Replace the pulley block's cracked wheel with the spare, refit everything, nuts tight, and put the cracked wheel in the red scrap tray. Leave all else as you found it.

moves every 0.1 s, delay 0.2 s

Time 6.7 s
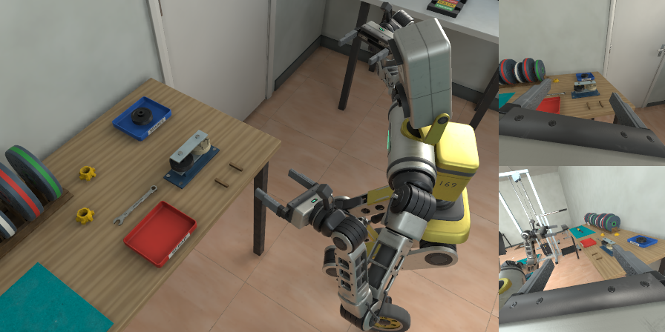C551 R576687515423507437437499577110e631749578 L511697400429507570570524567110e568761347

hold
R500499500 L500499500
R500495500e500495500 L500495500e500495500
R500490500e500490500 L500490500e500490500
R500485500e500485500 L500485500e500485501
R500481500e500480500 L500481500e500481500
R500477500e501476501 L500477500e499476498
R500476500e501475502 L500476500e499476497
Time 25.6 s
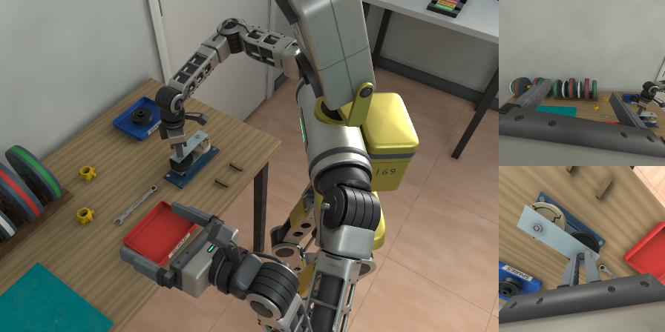C551 R442741461500600500541500409012e485674518 L457641334413507549549524583110e526705298

hold
R500500500500500500510
hold
hold
R500500500
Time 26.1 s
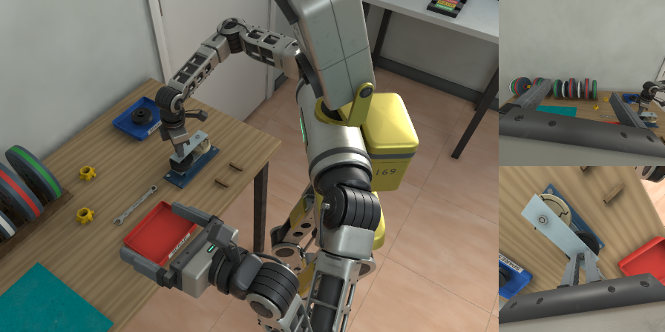C551 R442741461500600500545500410022e485674518 L457640334413507549549524583110e526705298

R500500500500504500500
R500500500500523500500
R500500500500542500500
R500500500500551500500
R500500500500553500500e500500500
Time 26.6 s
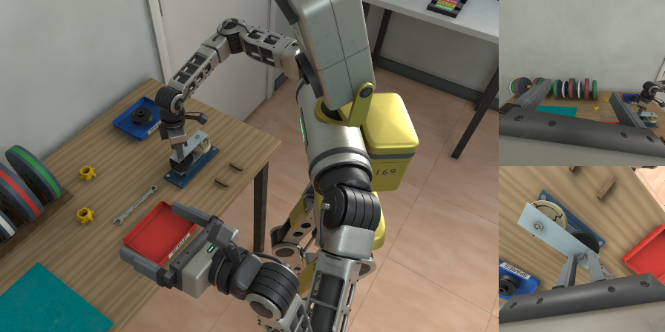C551 R442741461500600500513500401022e485675518 L457640334413507549549524583110e526705298

R500500500500553500500
R500500500500553500500
R500500500500554500500
R500500500500554500500
R500500500500553500500
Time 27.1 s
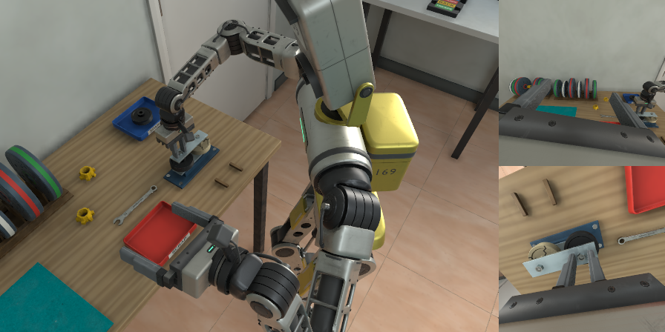C551 R442741461500600500423500436022e485676518 L457640334413507549549524583110e526705298

R500500500500553500500
R500500500500553500500e500500500
R500500500500553500500
R500500500500553501500
R500500500500553500500
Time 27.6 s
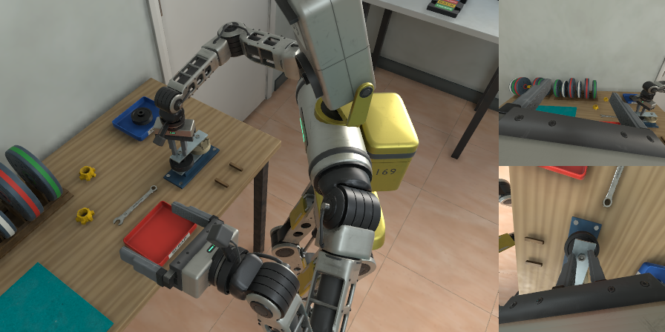C551 R442741461500600500405500531022e485677518 L457640334413507549549524583110e526705298

R500500500500553500500
R500500500500553500500
R500500500500553500500
R500500500500553500500
R500501500500553500500e500501500
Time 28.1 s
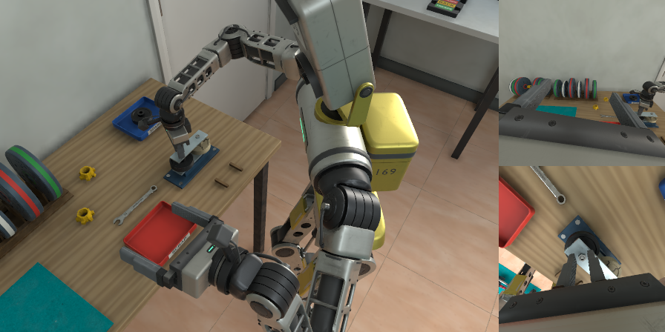C551 R442741461500600500475500597022e486680518 L457641334413507549549524583110e526705298

R500500500500553500500
R500499500500554500500
R500500500500554500500
R500500500500553500500
R500500500500553499500
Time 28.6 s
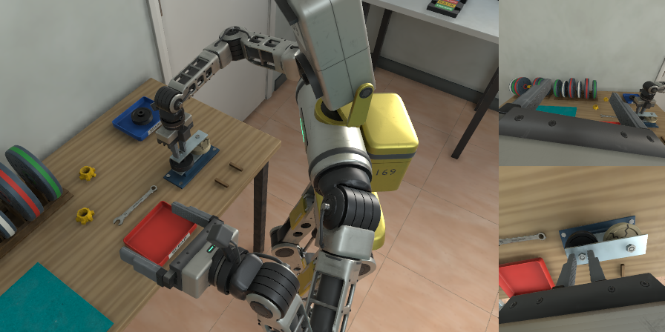C551 R442741461500600500569500572022e486681518 L457640334413507549549524583110e526705298

R500500500500553499500
R500500500500549500500
R500501500500531500500e500499500
R500500500
hold
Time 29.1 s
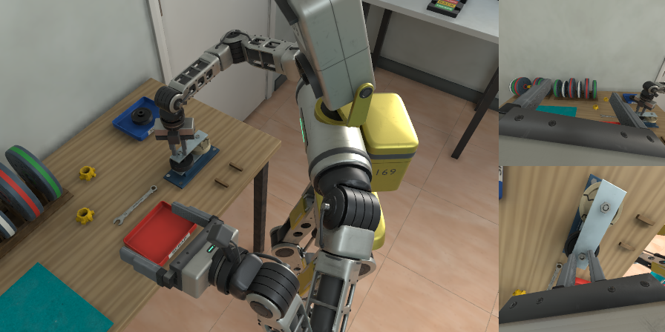C551 R443741461500600499600500495022e487683518 L457640334413507549549524583110e526705298

hold
R500500500501500500478
hold
R500500500500500500500
hold
R499500500500496500500
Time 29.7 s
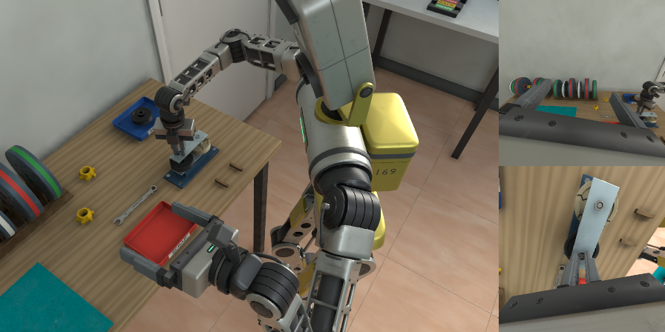C551 R443741461500600500600500493012e486683518 L457641334413507549549524583110e526705298

R499500500500478500500
R499500500500458500500
R499500500500448500500
R499500500500446500500
R499500500499447500500
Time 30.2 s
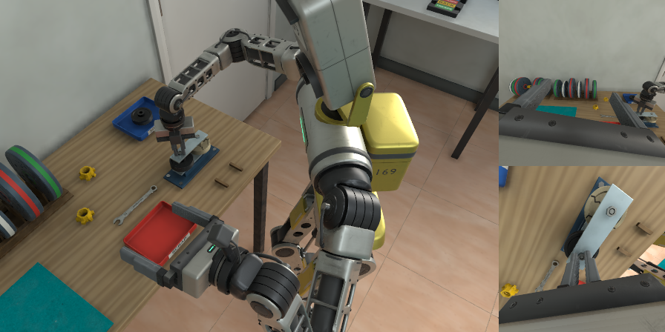C551 R443741461501600500594499535012e486682518 L458640334413507549549524583110e526705298

R499500500499447500500
R499500500500446500500
R499500500500446501500
R499500500500447501500e499493501
R499500500500447500500
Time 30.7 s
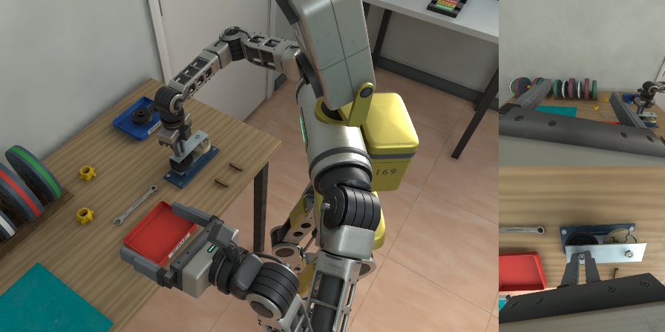C551 R443741461501600500520499598012e486680518 L458640334413507549549524583110e526705298

R499500500500447500500
R499500499500446500500
R499500499499446500500
R499500499499447500500
R499500499500447500500
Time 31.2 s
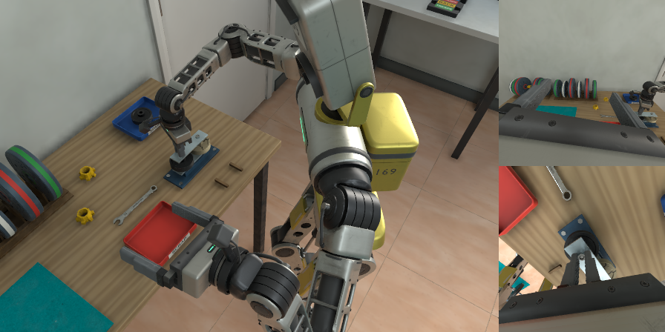C551 R443741461500600501428500569012e485678518 L458640334413507549549524583110e526705298

R499500499500447500500
R499500499499447500500
R499500499499447500500e499495500
R499500499500447500500
R499500499500447500500
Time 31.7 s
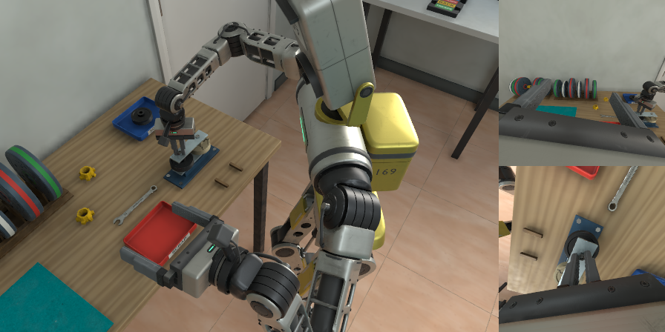C551 R443741461500600500403500476012e485676518 L458640334413507549549524583110e526705298

R500500499500446500500
R500500499499446500500
R500500499499447500500
R500500499500447500500
R500500499500447500500e498494499
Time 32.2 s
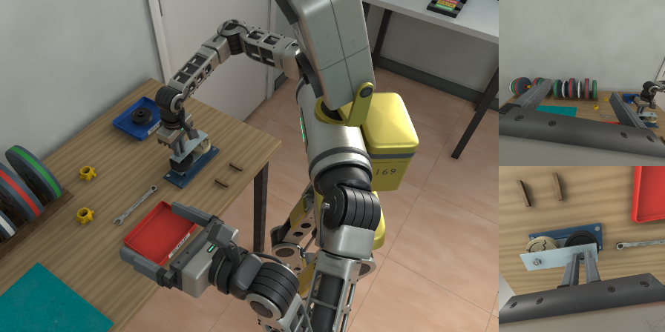C551 R442741461500600500468500405012e485675518 L457640334413507549549524583110e526705298

R500500499500450500500
R500500500500469500500
R500500500500489500500
hold
hold
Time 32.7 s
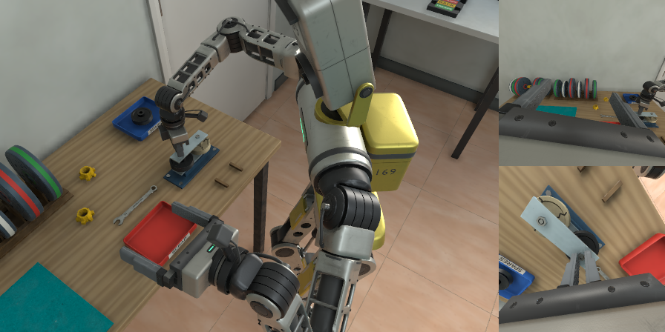C551 R442741461500600500544500410012e485674518 L457640334413507549549524583110e526705298

R500500500500501500510
hold
R500500500500500500500
hold
R500500500500504500500
